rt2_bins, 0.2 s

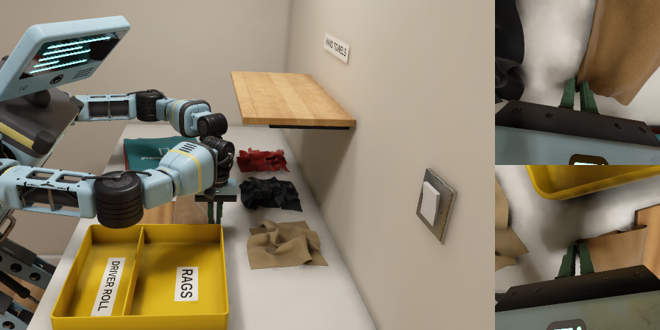R 619 -115 19, -1 1 -100, -100 0 1, 10. L 614 95 18, -1 1 -100, -100 0 1, 12. Base. Camera 562 -1191 661, 12 91 -40, 99 -11 5

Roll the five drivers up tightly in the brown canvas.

0 131 128 127 128 128 128 209 132 128 127 128 128 128 209 128 128 128
